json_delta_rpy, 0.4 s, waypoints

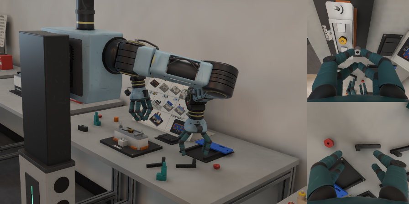R 394 -232 882, 0 0 -100, -80 60 0, 70, tips 19 -43 131, 19 43 131, -19 43 131, -19 -43 131. L 378 62 946, 2 -20 -98, 100 5 1, 9, tips 19 12 130, 19 -14 130, -19 -6 128, -19 5 128. Base. Camera -663 -1141 1422, 66 71 -25, 74 -67 4

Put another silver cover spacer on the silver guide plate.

{"right": {"position": {"x": -0.1, "y": -0.7, "z": -0.2}, "thumb": {"thumb_x": 0.0, "thumb_y": -0.7, "thumb_z": -0.1}, "index": {"index_x": 0.0, "index_y": 1.0, "index_z": 0.0}, "middle": {"middle_x": 0.0, "middle_y": 1.0, "middle_z": -0.1}, "ring": {"ring_x": 0.0, "ring_y": -1.1, "ring_z": -0.1}}, "left": {"position": {"x": -45.1, "y": -70.8, "z": -8.4}, "rotation": {"roll": -0.4, "pitch": 0.3, "yaw": -2.6}, "grip": 0.00, "thumb": {"thumb_x": 0.0, "thumb_y": -12.2, "thumb_z": -5.1}, "index": {"index_x": 0.0, "index_y": 20.9, "index_z": -10.0}, "middle": {"middle_x": 0.0, "middle_y": 13.2, "middle_z": -7.0}, "ring": {"ring_x": 0.0, "ring_y": -13.6, "ring_z": -7.1}}, "base": {"forward": -0.2, "left": 0.1, "turn_left": 0.0}}
